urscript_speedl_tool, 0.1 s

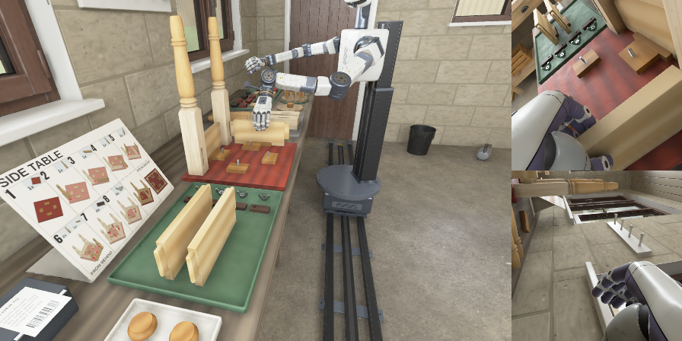R -58 285 1981, -84 47 -26, -3 -52 -85, 60, tips 15 9 124, 21 84 126, 4 84 126, -13 85 121, -27 87 109. L 1 420 1201, -2 100 1, 30 -1 95, 15, tips 15 -32 124, 21 -62 125, 5 -61 125, -12 -60 122, -27 -59 109. Base. Camera 1284, -2 47 88, 100 3 0

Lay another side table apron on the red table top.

speedl(in_tool([0.000, 0.000, 0.000, 0.00, 0.00, 0.00]), a=5) # right
rq_move(95) # right
set_thumb([0.000, 0.000, 0.000]) # right
set_index([0.000, 0.000, 0.000]) # right
set_middle([0.000, 0.000, 0.000]) # right
set_ring([0.000, 0.000, 0.000]) # right
set_little([0.000, 0.000, 0.000]) # right
speedl(in_tool([0.024, -0.004, 0.001, 0.00, 0.00, 0.00]), a=5) # left
rq_move(255) # left
set_thumb([0.000, 0.000, 0.000]) # left
set_index([0.000, 0.000, 0.000]) # left
set_middle([0.000, 0.000, 0.000]) # left
set_ring([0.000, 0.000, 0.000]) # left
set_little([0.000, 0.000, 0.000]) # left
set_base([0.000, 0.000, 0.00])
